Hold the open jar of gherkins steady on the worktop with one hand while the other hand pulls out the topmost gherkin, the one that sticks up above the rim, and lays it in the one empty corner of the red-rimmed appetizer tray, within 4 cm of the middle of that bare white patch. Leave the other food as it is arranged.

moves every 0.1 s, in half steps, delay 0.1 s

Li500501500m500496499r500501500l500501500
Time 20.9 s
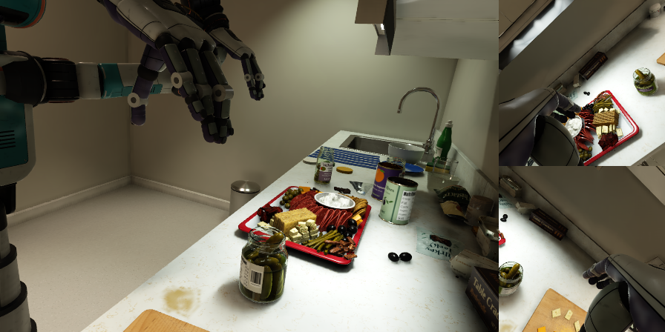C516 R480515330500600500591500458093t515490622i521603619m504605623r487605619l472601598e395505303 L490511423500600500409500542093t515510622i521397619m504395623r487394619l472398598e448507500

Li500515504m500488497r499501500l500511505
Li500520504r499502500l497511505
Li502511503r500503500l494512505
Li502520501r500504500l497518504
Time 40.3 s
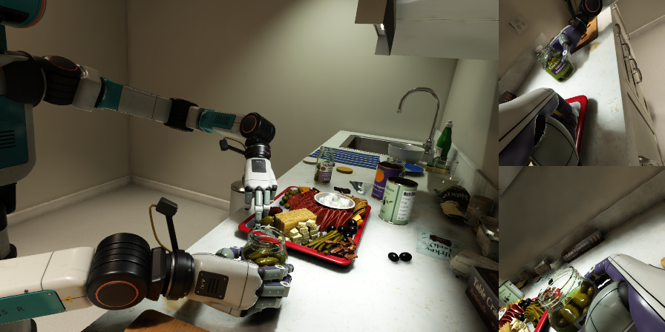C516 R511574354555526579582500442070t515502623i521587622m504587623r487587619l472581607e384571320 L506582416500600496491504600070t515510622i519469573m505381619r488408619l483471564e447537497

Lm502496498
Lm502496498
Lm502496498
Lm502496498r500499499
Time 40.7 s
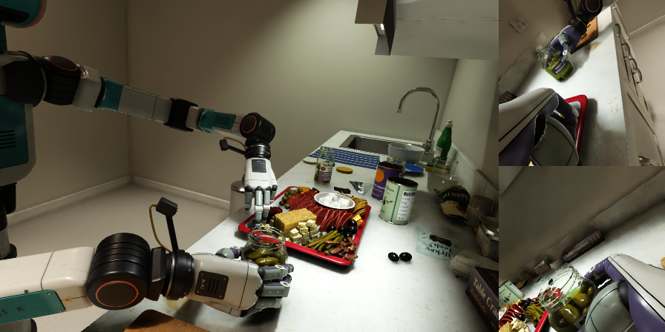C516 R511574354555526579582500442070t515502623i521587622m504587623r487587619l472581607e384571320 L506582416500600496491504599071t515510622i519469573m506380619r489407619l483471564e447537497

Lm501496498
hold
hold
Lm500497499
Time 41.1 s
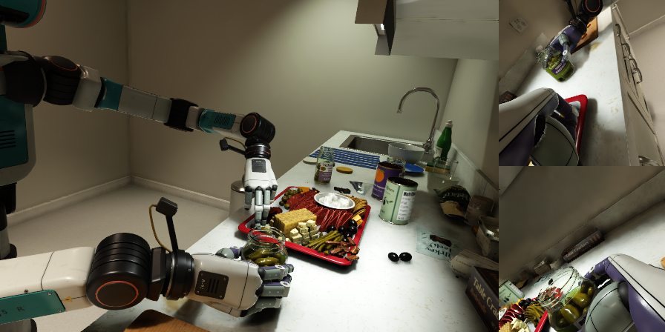C516 R511574354555526579582500442070t515502623i521587622m504587623r487587619l472581607e384571320 L506582416500600496491504599071t515510622i519469573m506379618r489406618l483471564e447537497

hold
Rt500502500i500498501m500501500r500502501l500503499 L498492501m499498499
Rt500496499i500506499m500509500r500509501l500507498 L498482501m499498499
Rt500491500i500513498m500515500r500512501l500517493 L500472500
Rt500491499i500513497m500514500r500513499 L500468500m499501500
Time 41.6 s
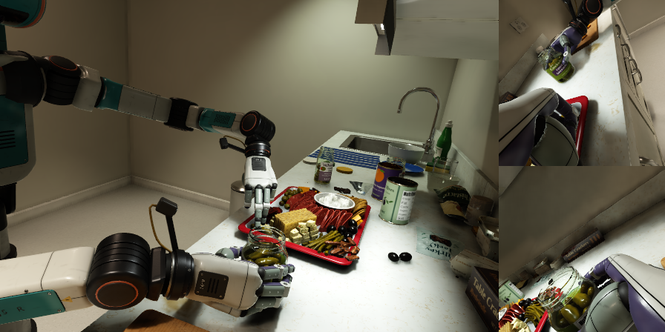C516 R511574354556526579582500442073t515501623i521589623m504589623r487590620l472584606e384571320 L506580416500600496491504600072t515510622i519469573m505377617r489406618l483471564e448537497

L497462500m499501501
Rl500505498 L493458503
Rr500502500 L488454507
R497498500 L482450507
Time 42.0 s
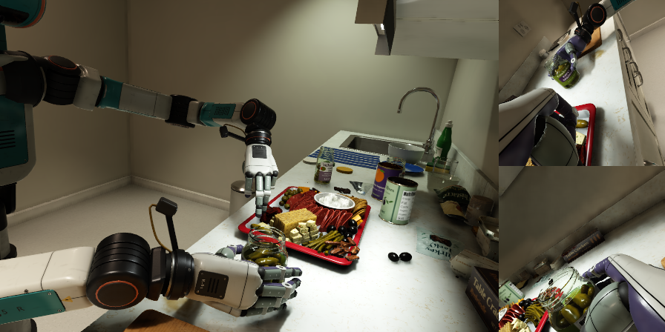C516 R511574354556526579582500442093t515492622i521602620m504603623r487603619l472599600e384571320 L506572417500600496491504600072t515510622i519469573m504378618r489406618l483471564e448534498

R491498489 L475450510
R483496475 L470450514e487474526
R473492463 L467452514
R468490457 L470458514
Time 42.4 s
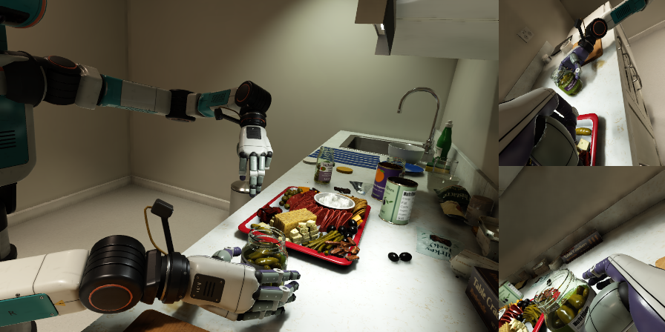C516 R509573352556526579582500442093t515492622i521602620m504603623r487604620l472600599e382571318 L501561419500600496491504600072t515510622i519469573m504378618r489406618l483471564e446530502

R466486448 L476464512
R464476446 L480466511
R465466451 L482470509
R469460458 L482476507
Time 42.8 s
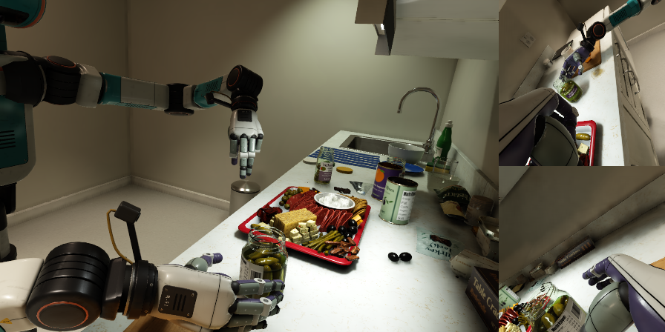C516 R502570341556526579582500442093t515492622i521602620m504603623r487604620l472600599e374569309 L495553422501600496491504600072t515510622i519469573m504378618r489406618l483471564e444526506

R474460465 L488486504
R479468471e482480471
R488480482
hold
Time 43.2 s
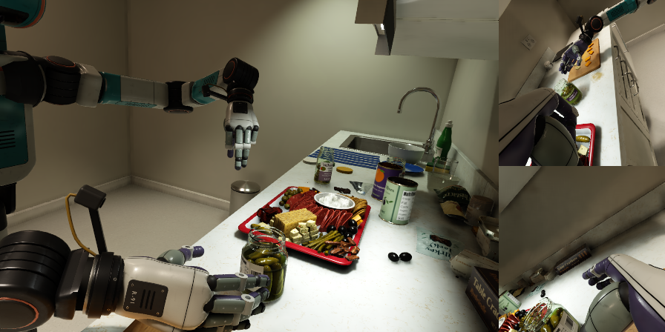C516 R496562333556526579582500442093t515492622i521602620m504603623r487604620l472600599e369565302 L493550423500600496491504600072t515510622i519469573m504378618r489406618l483471564e443525508

R498498501
hold
hold
hold
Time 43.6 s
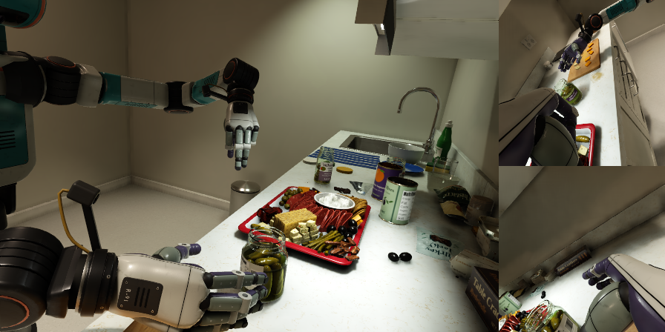C516 R495561332556526579582500442093t515492622i521602620m504603623r487604620l472600599e368565301 L493550423500600496491504600072t515510622i519469573m504378618r489406618l483471564e443525508

hold
hold
hold
hold
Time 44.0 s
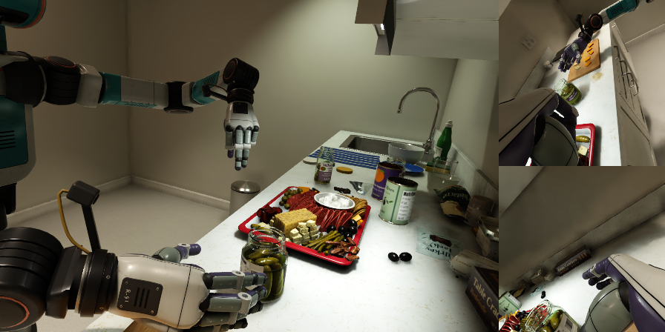C516 R495561332556526579582500442093t515492622i521602620m504603623r487604620l472600599e368565301 L493550423500600496491504600072t515510622i519469573m504378618r489406618l483471564e443525508

done
